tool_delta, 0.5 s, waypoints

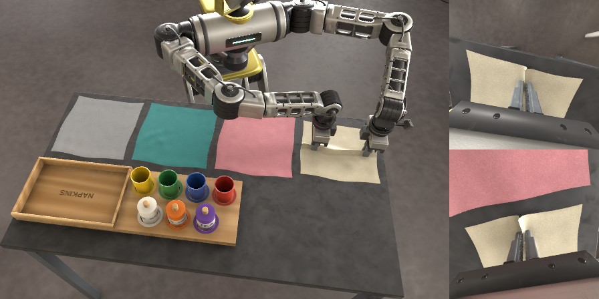R 298 990 696, 0 100 0, 14 0 99, 7. L 464 990 671, 0 100 0, -14 0 -99, 7. Base. Camera 1003, 0 82 57, 100 0 0

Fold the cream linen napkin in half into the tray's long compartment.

R500500491500500500495 L501500491500500500495
